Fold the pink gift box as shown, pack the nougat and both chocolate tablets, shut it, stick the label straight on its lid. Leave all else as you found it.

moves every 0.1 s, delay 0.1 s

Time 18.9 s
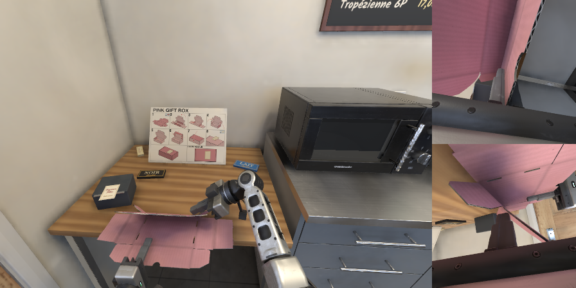C527 R480614355418557505494500400000e537599281 L448630339506500600500600500002e403596236

R502500529
R502505528 L501500500500500500511
R501507518
hold
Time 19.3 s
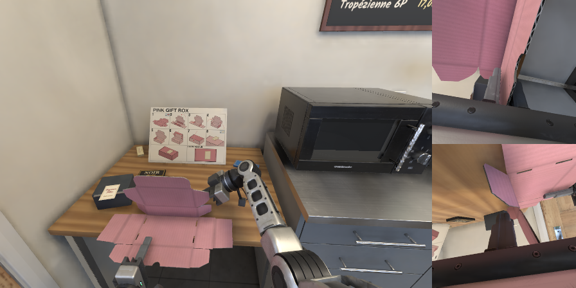C527 R481614367418557504495500400000e538590292 L448631339505500600500600500013e404596236

hold
R501499501 L500500499500501500500
R507499507 L499500496500502500500
R516499511 L499500491500504500500
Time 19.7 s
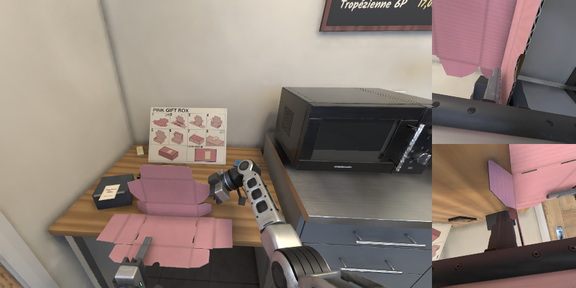C527 R481614368418557505495500400000e538589294 L448630338507500600500600500013e403596236

R531500506500501500500 L500501486500506500500
R544502498 L500500484500507500500
R550503495500501500500 L500500486500506500500
R546502495500502500500 L500500489500505500487
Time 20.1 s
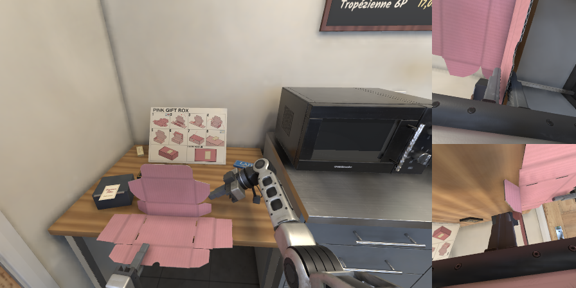C527 R497615369418557506493500400000e544589295 L447630332515500599500600500013e399593233

R528502497 L500500494
R509501499
hold
R499500500500500500511 L499500501499500500500
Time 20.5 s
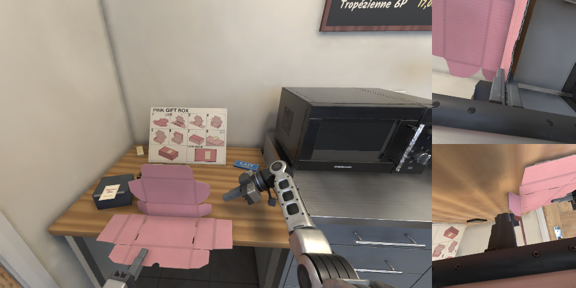C527 R507615368418557507492500400000e551592293 L447630330518500598500600500002e397592231

R498501498500499500500 L497499501490499501500
R496502496500498500522 L495497501482499502500
R495503494 L496497501479500502500e481480504
R495503493500499500500 L497497502478500501500e481474516
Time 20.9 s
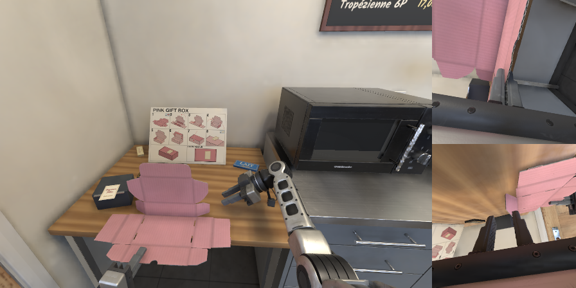C527 R506616367418557506493500400028e550592293 L446629331517518597499598482002e393589230

R495504493499498500518 L496498501478500502500
R495503494500498500500 L495499501477500502500e484464528
R495503494500498500500 L495501502475500502500e488460534
R495504493500498500518 L494500502474499502500
